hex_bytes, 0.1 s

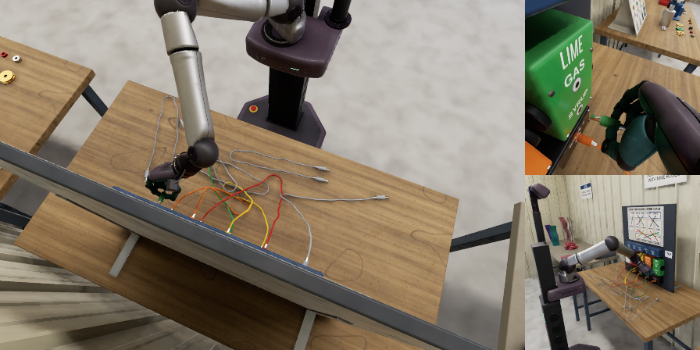R -291 862 270, -16 89 -42, -94 -1 35, 2, tips 18 34 106, 18 57 108, 6 45 63, -10 43 56, -22 42 51. Base. Camera 998, 0 93 37, 100 0 0

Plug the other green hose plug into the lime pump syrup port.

809808800800800800FFF800800800800800800800800800800800800800800800800800800
